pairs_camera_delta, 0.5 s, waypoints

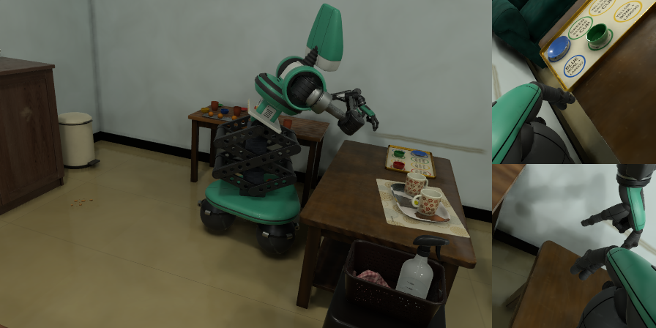R 602 -221 2199, -8 92 38, 55 -28 79, 79, tips 15 0 124, 24 93 125, 7 94 125, -10 41 66, -22 39 59. L 749 -231 2350, -8 92 39, -84 -27 48, 96, tips 15 12 123, 24 -106 124, 6 -106 125, -10 -40 66, -22 -39 59. Base. Camera 1183, 8 -92 -38

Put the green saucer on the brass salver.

R: position x=+0 y=+0 z=+0 grip=+1 thumb thumb_x=+0 thumb_y=+0 thumb_z=+0 index index_x=+0 index_y=+0 index_z=+0 middle middle_x=+0 middle_y=+0 middle_z=+0 ring ring_x=+0 ring_y=+0 ring_z=+0 little little_x=+1 little_y=-1 little_z=+0 | L: thumb thumb_x=+0 thumb_y=-1 thumb_z=+0 index index_x=+0 index_y=+0 index_z=+0 middle middle_x=+0 middle_y=+0 middle_z=+0 ring ring_x=+0 ring_y=+0 ring_z=+0 little little_x=+0 little_y=+0 little_z=+0 | base forward=-27 left=+17 turn_left=+0.9
